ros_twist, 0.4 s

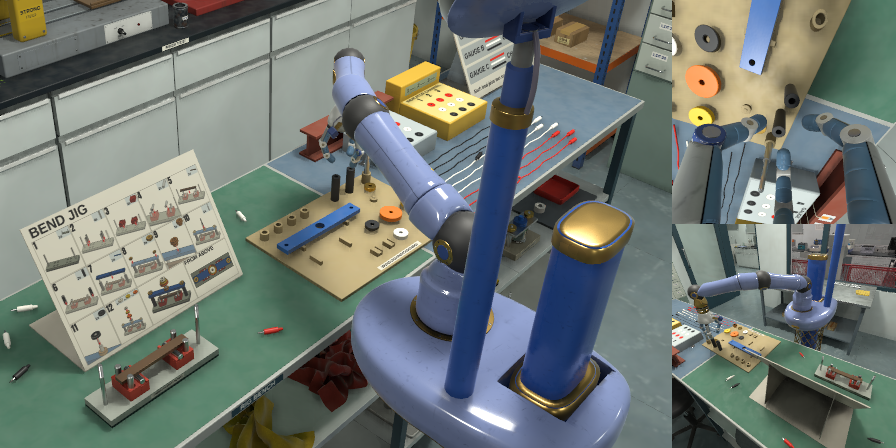R 602 -322 124, -1 -2 -100, 98 -19 -1, 47, tips 0 -31 147, 27 16 146, -27 15 147. Base. Camera -542 1114 1218, 51 -64 -58, -75 -66 5

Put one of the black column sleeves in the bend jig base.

twist: {linear: {x: 0.009, y: -0.046, z: -0.035}, angular: {x: 0.00, y: 0.00, z: -0.01}}
gripper: {position: 0.047}
thumb: {thumb_x: 0.000, thumb_y: 0.000, thumb_z: 0.000}
index: {index_x: 0.000, index_y: 0.000, index_z: 0.000}
middle: {middle_x: 0.000, middle_y: 0.000, middle_z: 0.000}
cmd_vel: {linear: {x: 0.000, y: 0.000}, angular: {z: 0.000}}
